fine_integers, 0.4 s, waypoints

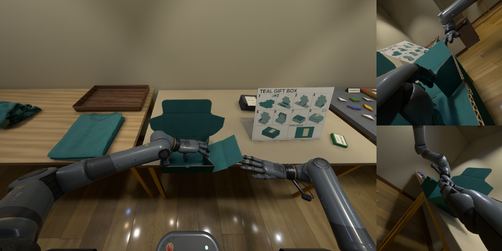R 387 -304 786, 16 57 -81, 22 78 59, 27, tips 58 103 74, 33 142 97, 6 152 103, -22 144 97. L 468 -45 816, 6 -33 -94, -15 93 -34, 96, tips 17 13 122, 28 -100 125, 6 -107 125, -18 -107 121. Base. Head 0 45. Camera 131 -1 1379, 71 0 -71, 0 -100 0
38738,-30386,78574,3947,28834,9427,2725,5788,10320,7417,3327,14232,9676,560,15158,10289,-2185,14397,9694,46780,-4474,81590,-2480,30484,-5260,9600,1696,1326,12156,2849,-10036,12458,560,-10724,12474,-1801,-10718,12108,0,0,0,-12,7857

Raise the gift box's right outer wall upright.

39261,-30098,80044,2744,29363,9300,2893,5790,10370,7440,3295,14187,9713,560,15539,9832,-2167,14348,9728,46553,-3353,82324,-2424,29337,-9331,9260,1796,926,12256,2832,-9579,12539,560,-10739,12472,-1789,-10697,12117,-3,0,3,-14,7857
